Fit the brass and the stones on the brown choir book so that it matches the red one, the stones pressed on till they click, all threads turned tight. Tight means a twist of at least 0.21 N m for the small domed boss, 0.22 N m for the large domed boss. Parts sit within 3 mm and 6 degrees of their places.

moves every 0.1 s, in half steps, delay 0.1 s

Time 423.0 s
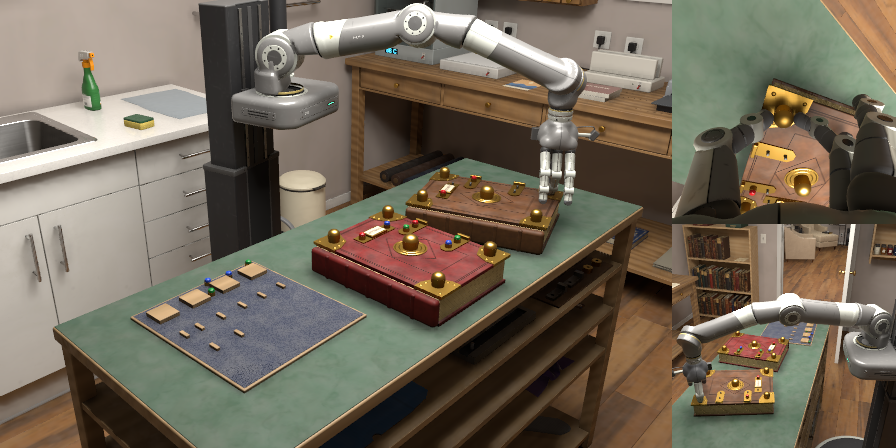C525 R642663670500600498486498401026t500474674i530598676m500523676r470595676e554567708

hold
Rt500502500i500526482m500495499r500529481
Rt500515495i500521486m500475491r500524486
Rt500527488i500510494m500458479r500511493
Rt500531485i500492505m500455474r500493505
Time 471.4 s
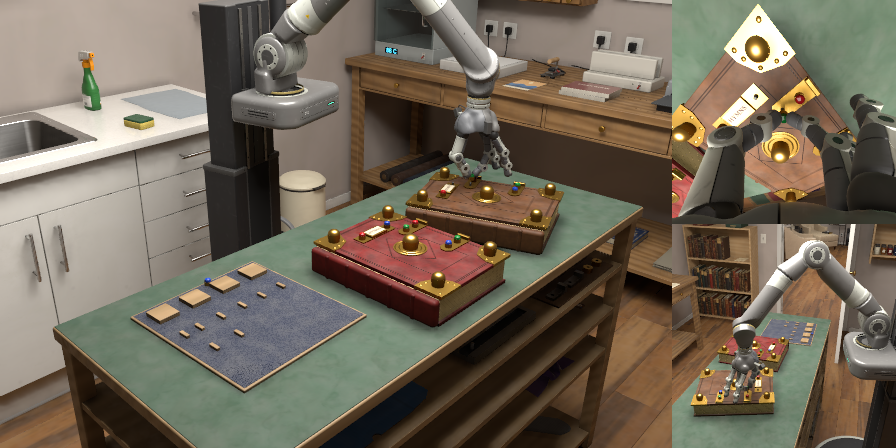C525 R593659686500600500594500533004t500485675i530595676m500513678r470595676e523521698

hold
hold
hold
R498504501
R498508501
R498512501
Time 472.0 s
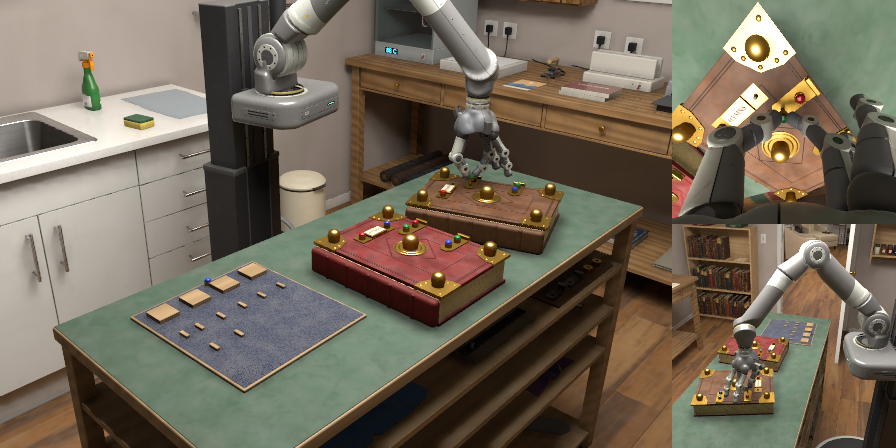C525 R593659686500600500594500533004t500485675i530595676m500513678r470595676e523521698

R500514500
R500514500
R500512500
hold
hold
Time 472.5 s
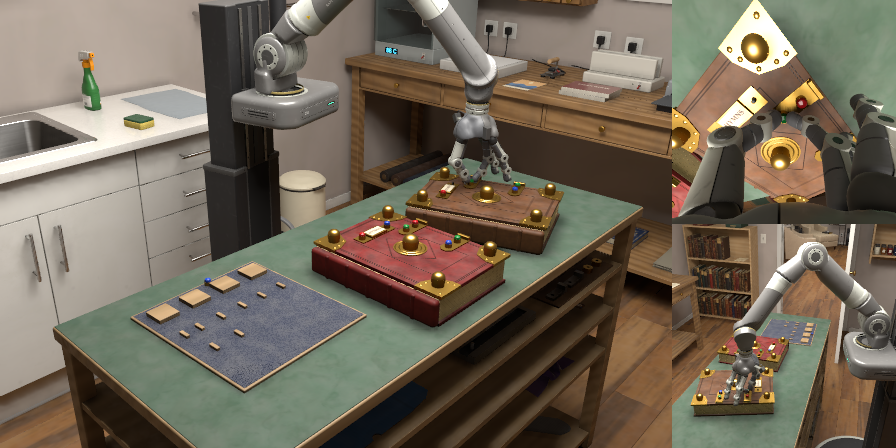C525 R593663686500600500594500533004t500485675i530595676m500513678r470595676e524523697

Rt500512495m500481491
Rt500504498m500493497
Rt500499500m500501500
Rt500498500m500502500
Rt500497500m500503500
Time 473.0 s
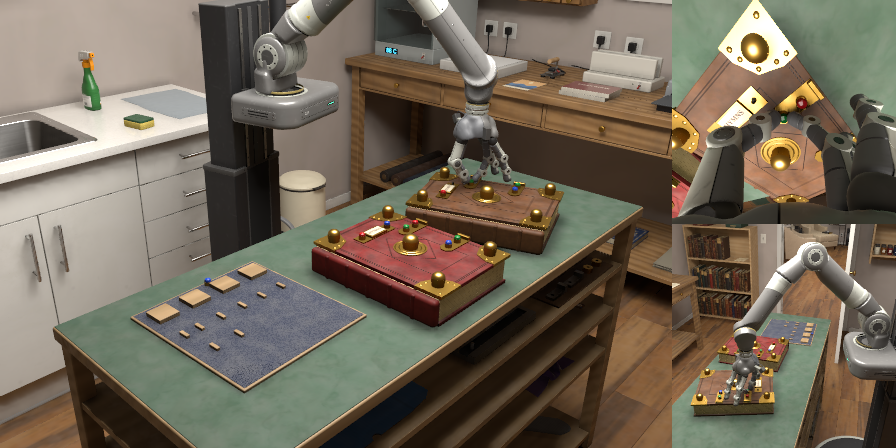C525 R593662686500600500594500533008t500483676i530595676m500515678r470595676e524523697

hold
Rt500498500
Ri500502499r500502499
Ri500516492m500501500r500515492
R500498500i500520488r500517491
R500496500i500520486r500516490
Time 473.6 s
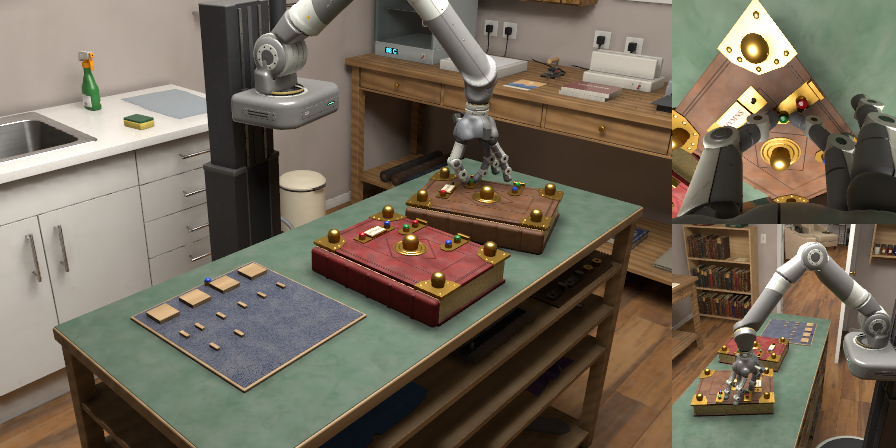C525 R593663686500600500594500533013t500481676i530599675m500517678r470599675e524523697

R500492500t500499500i500515489r500516489
R501490497i500511492r500513490
R501488497i500506495
R501488497i500502498r500503497
Ri500502498r500504496
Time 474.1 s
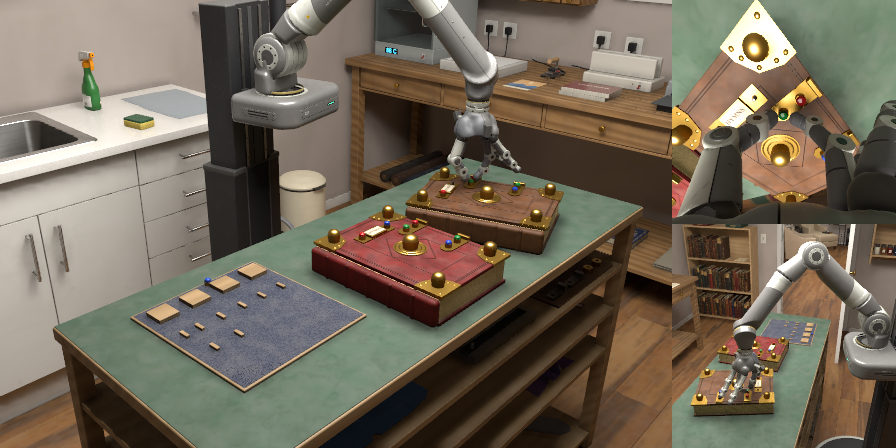C525 R593660686500600500594500533014t500480676i530623658m500518678r470621660e524522697

R500498500i500503497
Ri500505496
hold
Rt500504500i500503497m500496500r500504497
Rt500505500m500495500
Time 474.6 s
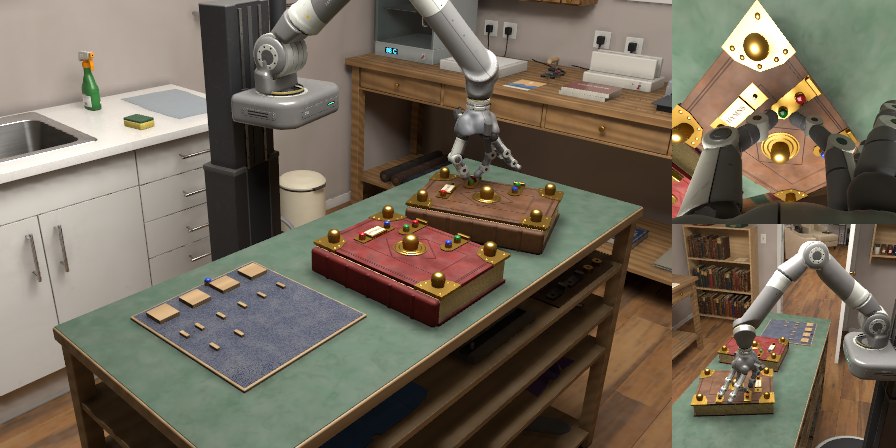C525 R593660685500600500594500533014t500480676i530624658m500518678r470621660e523521697

R500502500m500495500
Rt500505500m500495500
Rt500505500m500495500
Rt500505500m500495500
Rt500505500m500496500
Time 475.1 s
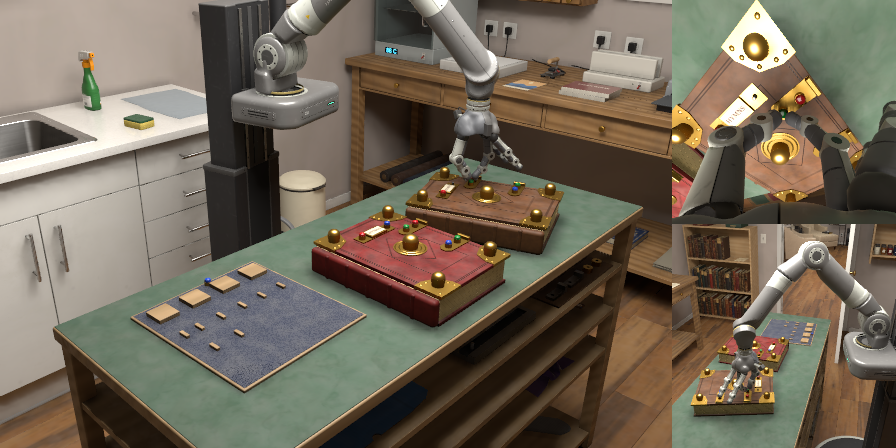C525 R593660685500600500594500533001t500486676i530624657m500511678r470625657e523521697

Rt500503499m500494498r500499501
R500502500t500514493i500495504m500477488r500495504
R500504500t500510495i500493506m500483492r500493506
R500506500t500504498i500492506m500493497r500493506
R500510500t500507497i500492506m500487494r500492506
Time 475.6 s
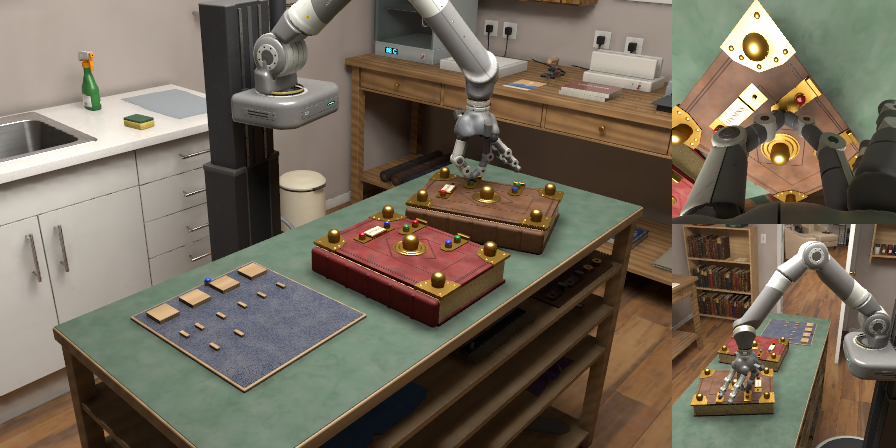C525 R593660685500600500594500533000t500490675i530620661m500507678r470620661e524522697

R500516500t500520490i500492506m500468482r500492506
R497522499t500532481i500492505m500453466r500492506
R497526499t500533479i500492505m500452463r500492505
R497530499t500532480i500492505r500492505
R497534499i500492505m500452464
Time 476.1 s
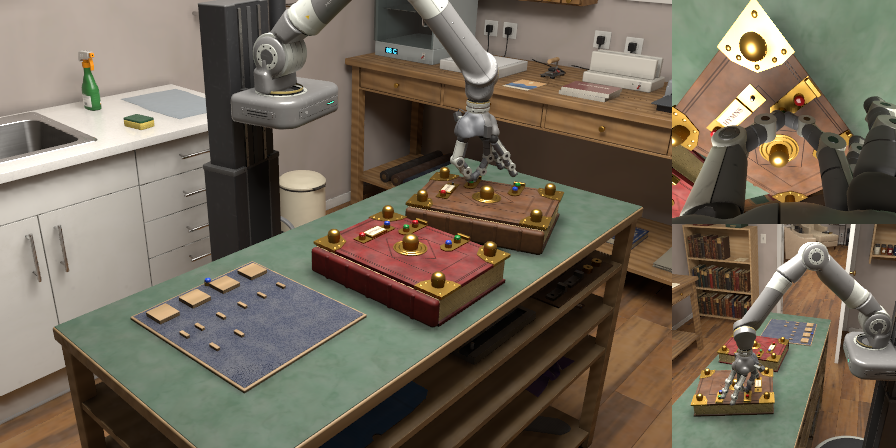C525 R593661686501600500594499533000t500491674i530607669m500507677r470608670e524522697

Ri500492505r500493504
Ri500492504
hold
Ri500496502r500497501
R497532499t500531481i500498501m500453465
R497522497t500522488i500506497m500465477r500506497
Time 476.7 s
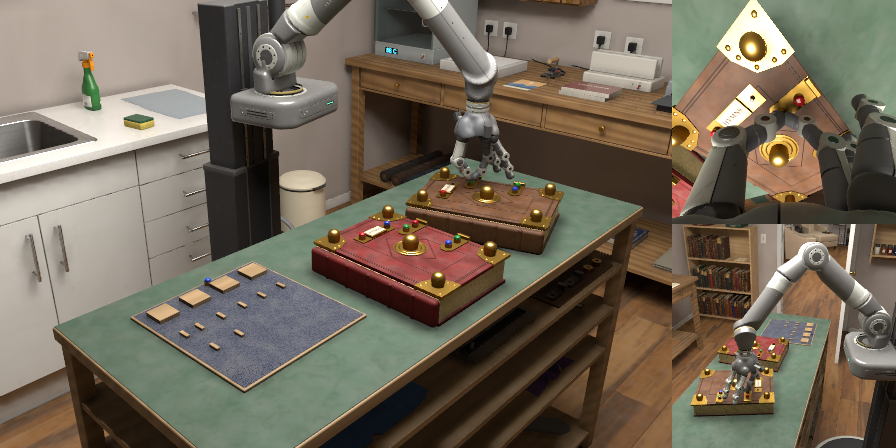C525 R593661686501600500594499533000t500491674i530596676m500507677r470599675e524523697

R497508497t500502497i500517491m500492494r500516490
R497496499t500487501i500522486m500512500r500523485
R497484499t500485502i500520486m500515502r500519486
R492466495r500512490
R478456487500498500500t500493501i500508493
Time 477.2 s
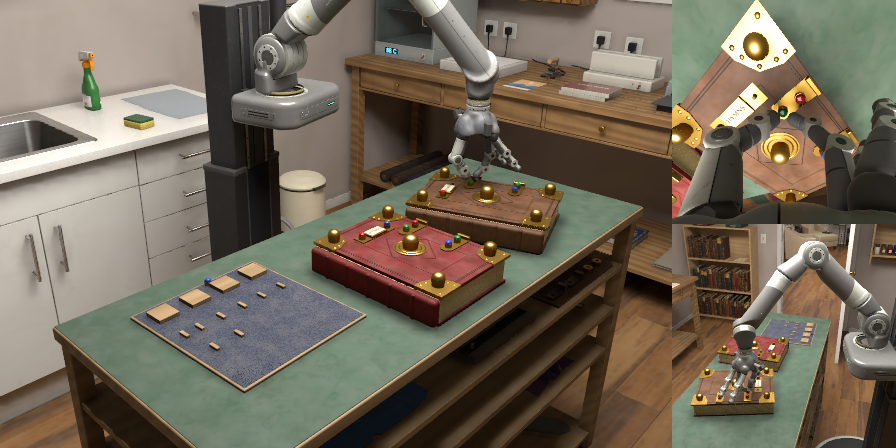C525 R593659685500600500594500533014t500480675i530619662m500518677r470621660e523521697

R453458470500496500500r500505496
R430468453500494500500m500501500r500503497
R416482443502492499500r500504496
R409496441503492501500
R408504440501492502500r500501499
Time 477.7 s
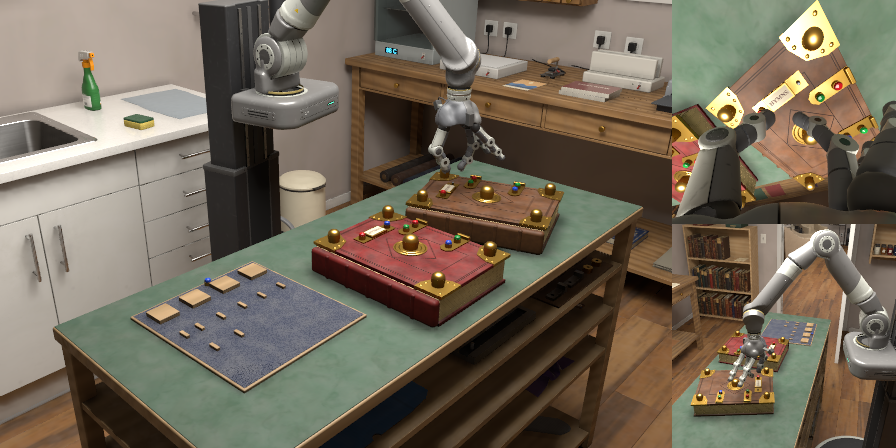C525 R576650674501600501592499538023t500476676i530624657m500522678r470624657e510512696

R408508440500492500500
R408508440500492500500
R406510440500492500500
R408510440500492500500
R409510441501492502500
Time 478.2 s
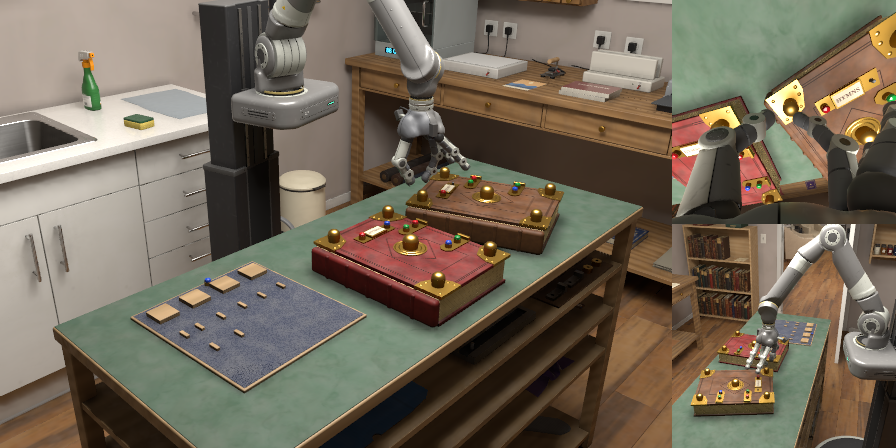C525 R550653658502600501589498546023t500476676i530624657m500522678r470625657e496508690

R408508440501492502500
R408508440500490500500
R408508440500490500500
R406510440500492500500
R408510440500492500500
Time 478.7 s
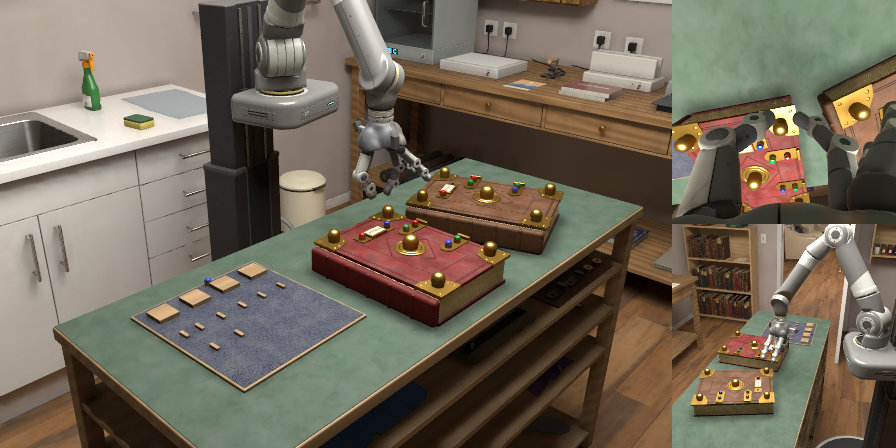C525 R525655641502600502585498553023t500476676i530624657m500522678r470625657e482507683

R408508440498492501500
R408508440498492501500
R409510441500492500500
R409510441500492500500
R408508440500492500500
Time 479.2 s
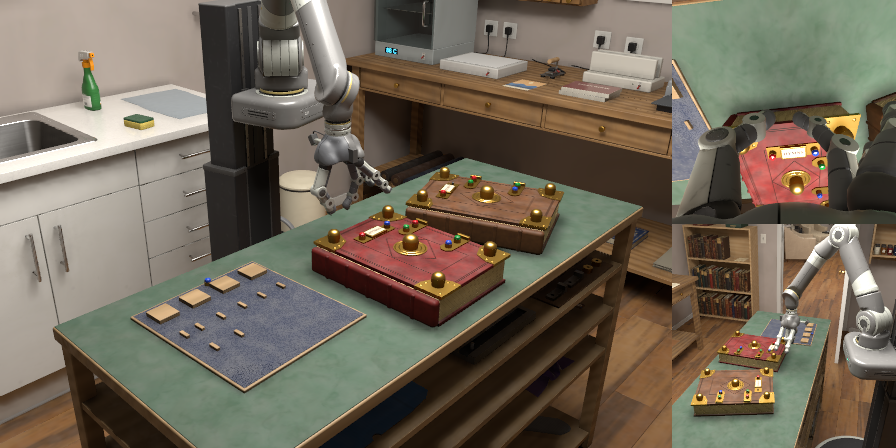C525 R499657625502600502580497560023t500476676i530624657m500522678r470625657e469510676

R408508440500492500500
R408510440500492500500
R408510440501492502500
R408508440498492501500
R408508440498492501500
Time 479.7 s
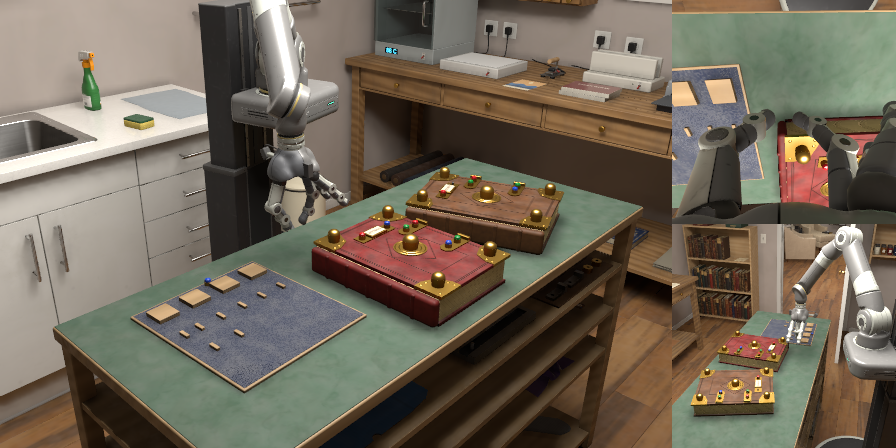C525 R474660608502600503575496567023t500476676i530624657m500522678r470625657e455516669

R409508441500492500500
R408510440500492500500
R408510440500492500500
R409512441498492501500
R411518441498492501500
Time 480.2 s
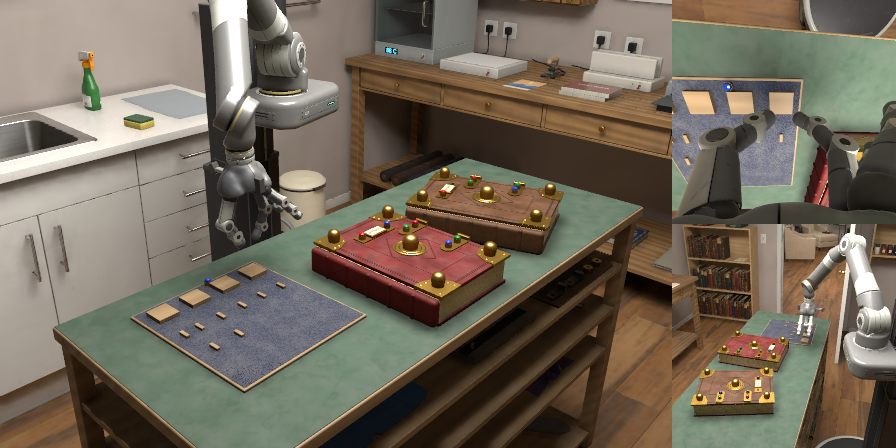C525 R448662592503600504569495572023t500476676i530624657m500522678r470625657e441525662

R419526446500492500500
R430532453500494500500
R451534469498496501500
R475532484
R492518495
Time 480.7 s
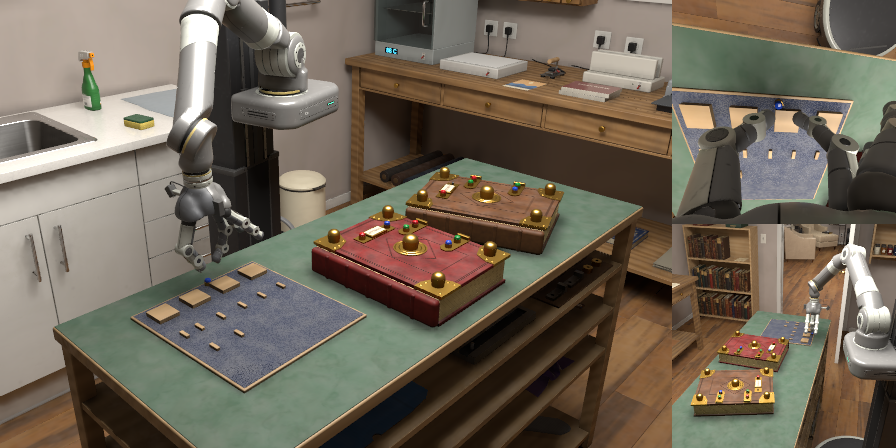C525 R430670580503600504564495576023t500476676i530624657m500522678r470625657e431539655

hold
R501500502
hold
R500502500
R500514500
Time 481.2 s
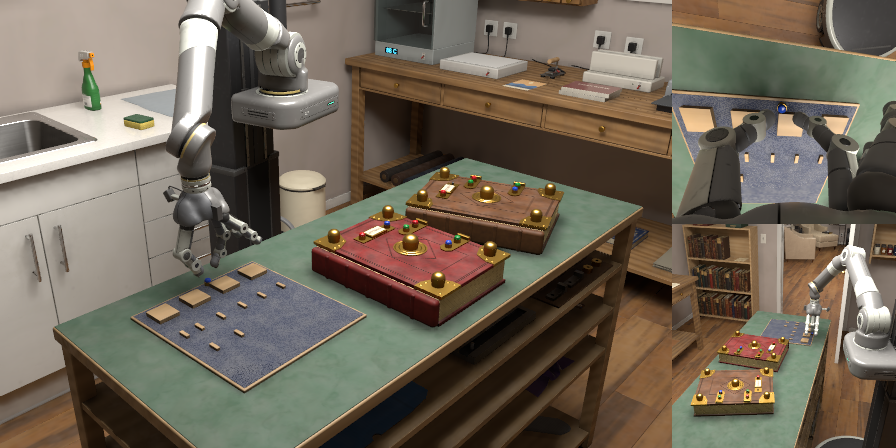C525 R429672579503600503565496576023t500476676i530624657m500522678r470625657e431541654

R501528502
R501532502
R500526500
R500518500
R501512502
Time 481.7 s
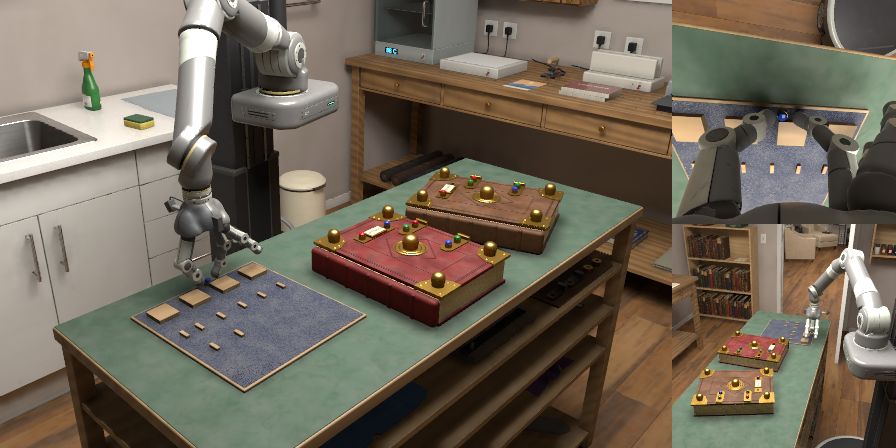C525 R429679580503600504565496576023t500476676i530624657m500522678r470625657e430544652

R500504500499498503500
hold
R502500499500500500500
hold
Rt500503501m500495500
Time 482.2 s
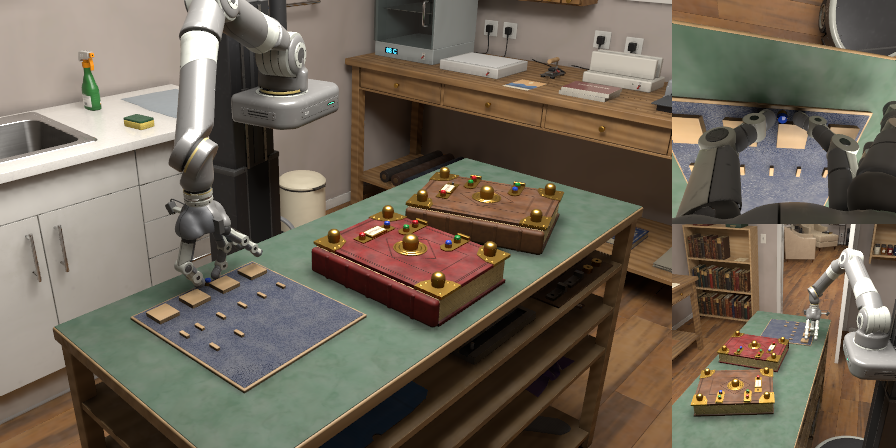C525 R429679579502600503564496577023t500476675i530624657m500522678r470625657e430545651

Rt500504501m500494500
Rt500505500m500494500
R501502502t500506500m500494500
Rt500506500m500494500
Rt500505500m500494500
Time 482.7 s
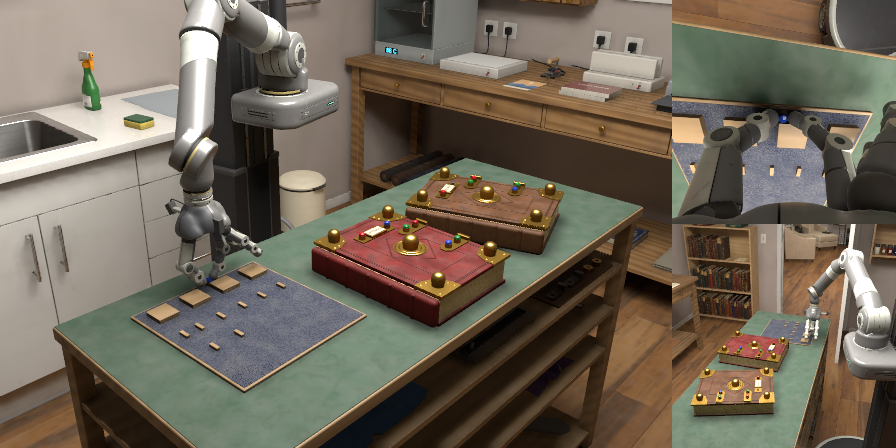C525 R429679579502600503564497577011t500481676i530624657m500515679r470625657e430545651

Rt500503498i500500501m500494497r500499501
Rt500504498i500497503m500491496r500496504
R500500500t500507498i500495505m500489496r500494505
R500492500t500507498i500493505m500490497r500494505
R503480501i500495504
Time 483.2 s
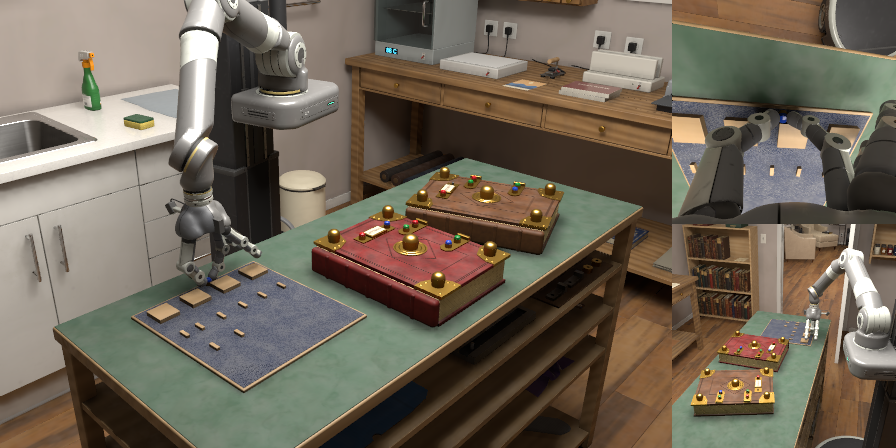C525 R429679580502600503564496577008t500482676i530621660m500513679r470620661e430545651

R512466509500496500500t500508497m500489496r500496503
R523460517500492500500t500509497i500496503m500488495r500495504e503466520
R541460530500488500500i500494504m500487494r500494504
R558466543500484500500t500510496i500494504m500485494r500495503
R574472552500478500500t500510496i500495503m500484493r500496503
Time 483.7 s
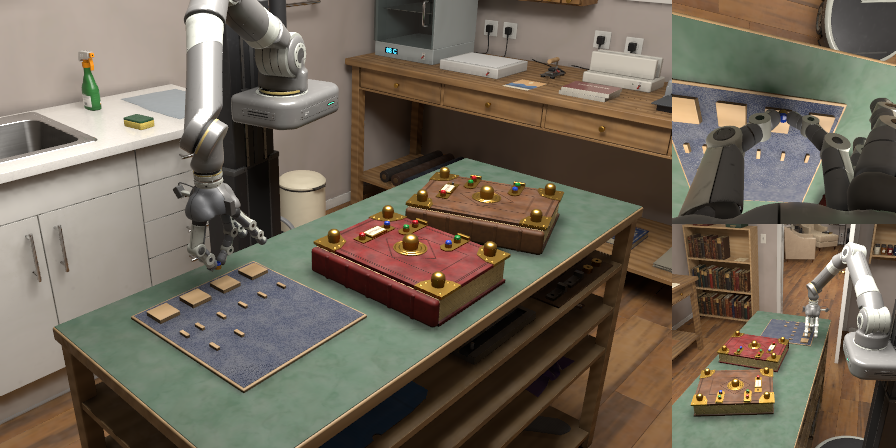C525 R436670585502600503559497581007t500483676i530613666m500513679r470613666e432537656

R582478558500476500500t500511496i500496503m500483493r500496502
R586484561500476500500t500512495i500496503m500482492r500496503
R586486563502476499500i500496503m500481492r500496503
R586488563502474499500t500513495i500496503m500480491r500496502
R586488561500474500500t500514494i500496502m500479490
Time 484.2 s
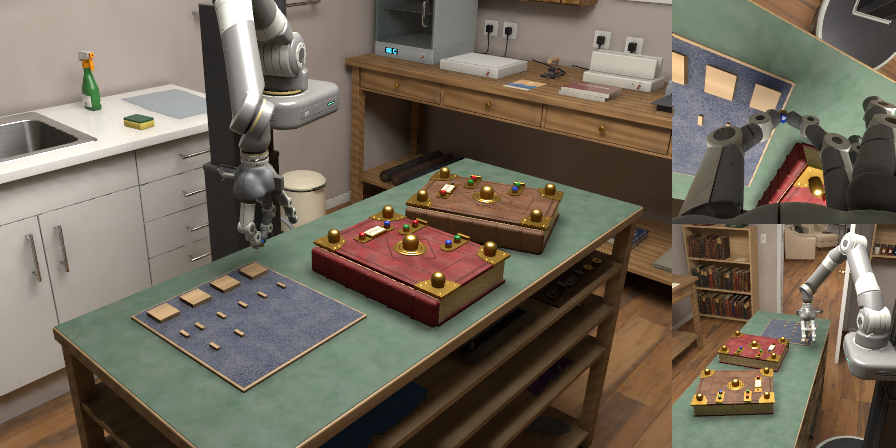C525 R459665601501600503539497592006t500483676i530607670m500513679r470607670e441524663

R586488561500474500500m500478490r500497501
R586486561500474500500t500515494i500498501m500477489r500497502
R586488563500476500500t500516493i500496502m500476488r500496502
R586488563502476499500i500495502m500475488r500496503
R586488561502474499500t500513495i500494503m500479491r500495503
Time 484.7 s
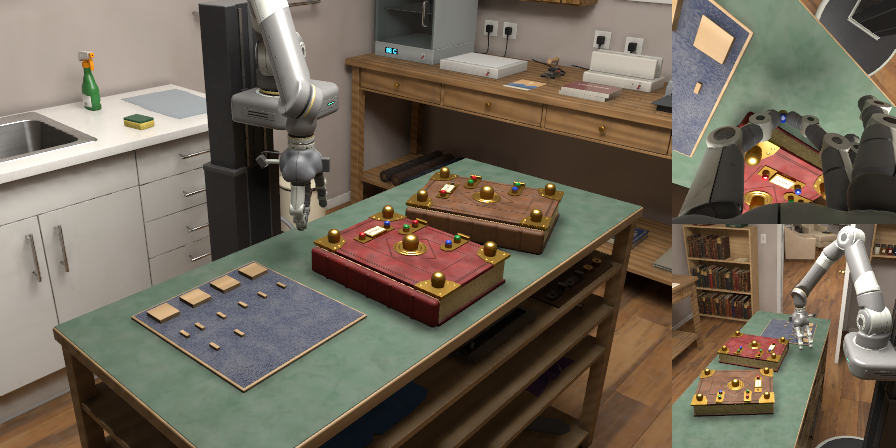C525 R483662618500600502515498599006t500484676i530602673m500513678r470601673e452516669

R586488561500474500500t500511496i500495503m500482492r500495503
R586488561500476500500t500508497i500495502m500486494
R586488563500476500500
R586488563500474500500
R586488561502474499500r500499500
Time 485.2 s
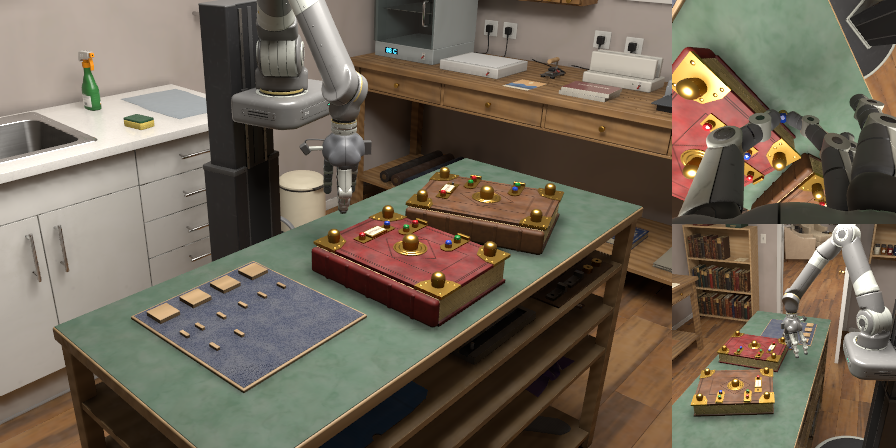C525 R506658634499600501491499600006t500483676i530594676m500513679r470596676e463511675

R586488561501474497500
R586488561499474498500
R586488561500476500500
R586488563500476500500
R586488561499474498500
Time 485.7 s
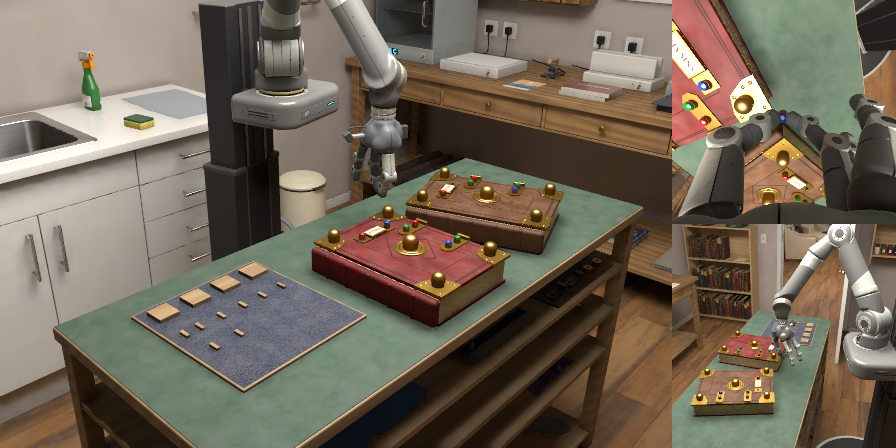C525 R530655651499600501467499594006t500483676i530594676m500513679r470595676e475509679

R586488561499474498500
R584488561502476499500
R586488563502476499500
R586488561499474498500
R586490561499474498500
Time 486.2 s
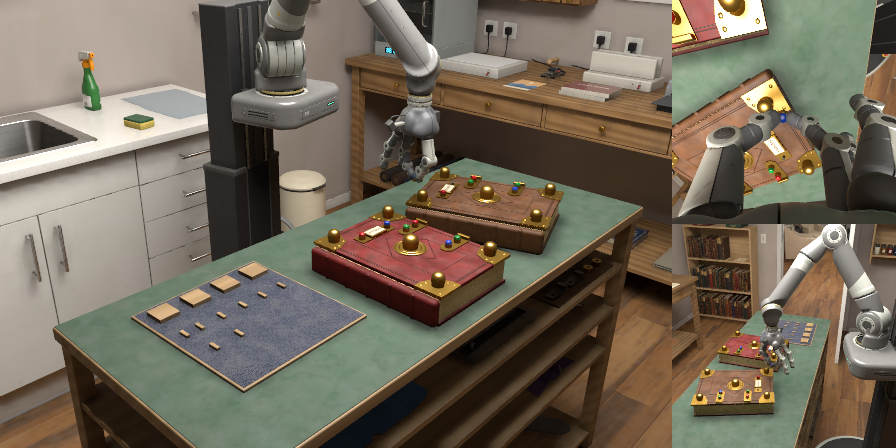C525 R554652668499600500445499584006t500483676i530594676m500513679r470595676e487510681

R586494561499474498500
R585502559499474498500
R577516555500478500500
R564528547500482500500
R540534528501488497500t500510496m500485493r500499500
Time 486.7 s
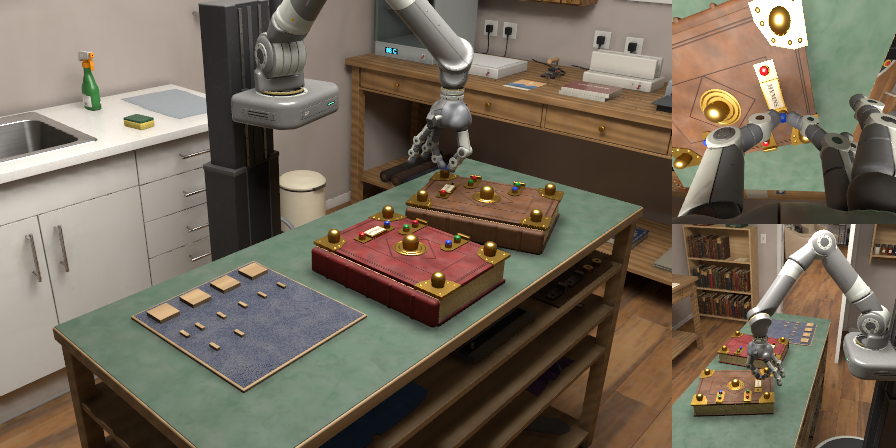C525 R576653684499600499427500569006t500483676i530594676m500513679r470595676e502516681

R519532512t500511496m500483493
R503520503499498498500t500512495i500501500m500481491
Rt500513495m500480491
Rt500509497i500500501m500486494
hold
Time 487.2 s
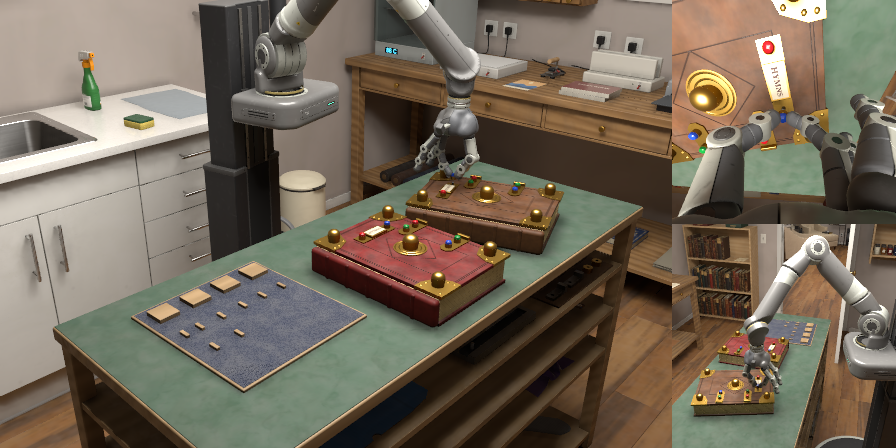C525 R581659687500600499424500566006t500483676i530595676m500513679r470594676e509521680

Ri500499500
hold
R500502500
R499508498
R499514496
R499514498
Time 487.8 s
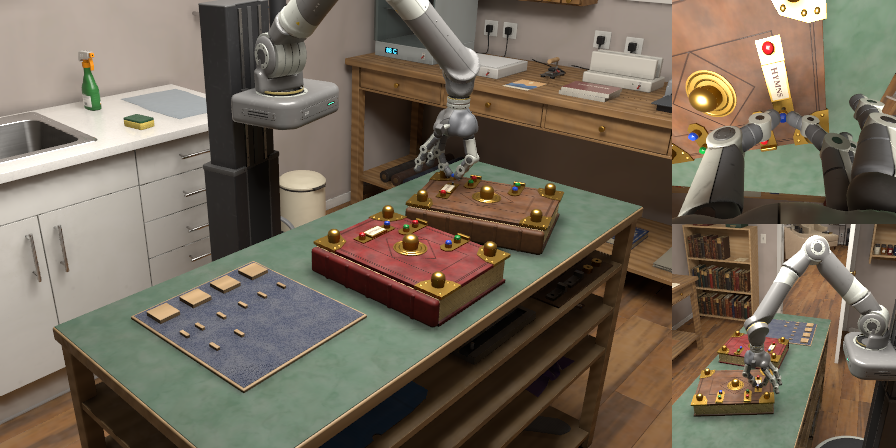C525 R580659687500600499425500566006t500483676i530594676m500513679r470594676e510522680

R498512501
R500512500
R500510500
hold
Rt500510496m500485494
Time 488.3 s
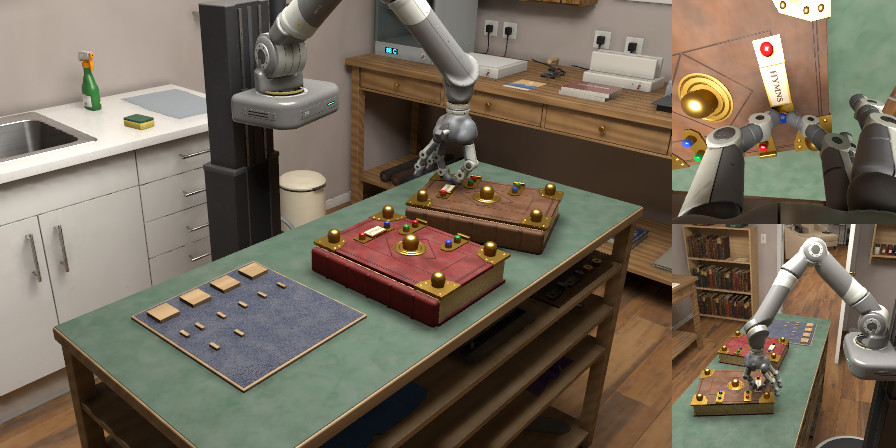C525 R580663686500600499425500566007t500483676i530594676m500513679r470594676e511523679

Rt500512495m500482492
Rt500514494m500480491
Rt500507498m500490496
Rt500499500m500500501
R500500500t500498500m500501500
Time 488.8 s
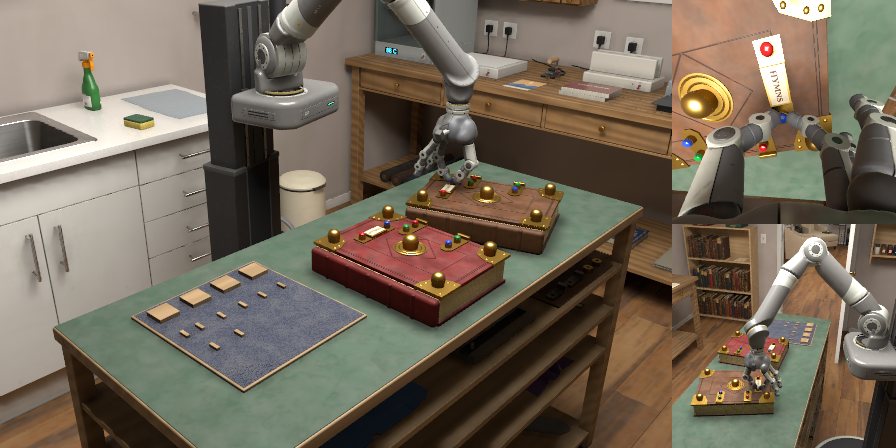C525 R580663686500600499425501566007t500483676i530594676m500513679r470594676e511523679

Rt500497500m500503500
Rt500496500m500504499
Ri500502499m500504500r500502499
Rt500498500i500507497m500503500r500507497
Rt500501500i500518490m500501500r500516492
Ri500520489r500517490
